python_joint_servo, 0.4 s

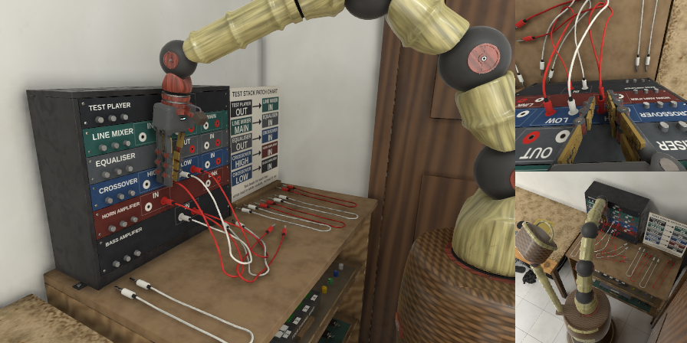R joints 3 26 19 68 -4 57 20, 763 -59 220, 17 -7 -98, 36 93 -1, 25. Torso joints 139. Base. Camera 396 724 461, 18 -95 -27, -98 -18 0
arm.servo_j([0.058, 0.450, 0.329, 1.194, -0.074, 0.991, 0.347])
arm.gripper.move(0.025)
torso.move(0.139)
base.move(0.000, 0.000, 0.000)

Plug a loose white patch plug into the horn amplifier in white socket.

arm.servo_j([0.053, 0.427, 0.327, 1.208, -0.075, 1.001, 0.352])
